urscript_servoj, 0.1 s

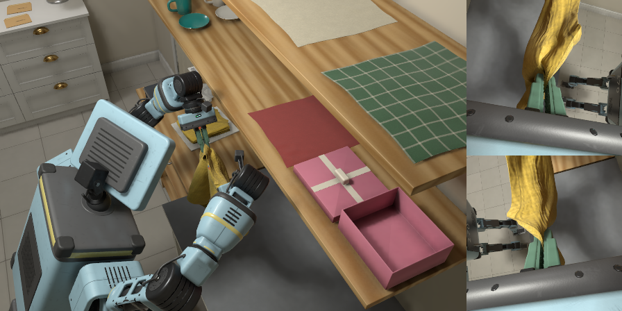R joints 0 143 53 80 -18 84 125, 486 -174 454, 0 57 -82, 100 -1 0, 3. L joints 136 18 -51 76 112 -103 -18, 487 34 455, -2 -57 -82, -100 2 0, 5. Torso joints 365. Base. Camera 157 -948 1449, 28 65 -71, 91 -42 -2
servoj([0.0063, 2.4977, 0.9247, 1.3926, -0.3141, 1.4637, 2.1848]) # right
rq_move(249) # right
servoj([2.3752, 0.3224, -0.8932, 1.3261, 1.9576, -1.7941, -0.3075]) # left
rq_move(243) # left
set_torso([0.365])
set_base([0.000, 0.000, 0.0000])

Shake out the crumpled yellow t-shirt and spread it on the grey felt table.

rq_move(254) # right
servoj([2.3728, 0.3300, -0.8900, 1.3286, 1.9588, -1.7981, -0.3118]) # left
rq_move(239) # left
set_base([0.000, 0.000, 0.0001])
